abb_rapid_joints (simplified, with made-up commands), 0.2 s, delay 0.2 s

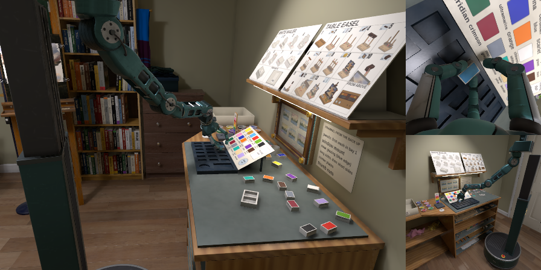R joints -26 38 46 19 -54 85, 636 238 870, 54 -19 -82, 14 -94 31, 33, tips 0 -22 152, 25 15 152, -21 12 154. Torso joints 761. Base. Camera 45 -893 1361, 37 87 -32, 92 -38 3
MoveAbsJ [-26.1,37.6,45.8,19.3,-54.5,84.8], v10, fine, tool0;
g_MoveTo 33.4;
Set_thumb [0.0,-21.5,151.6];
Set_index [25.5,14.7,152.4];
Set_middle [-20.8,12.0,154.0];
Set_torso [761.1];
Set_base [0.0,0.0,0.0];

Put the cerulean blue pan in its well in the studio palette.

MoveAbsJ [-26.1,41.8,39.0,18.7,-55.2,85.7], v150, fine, tool0;
g_MoveTo 18.4;
Set_thumb [0.0,-13.9,148.8];
Set_index [25.6,14.4,153.0];
Set_middle [-11.1,6.4,150.2];
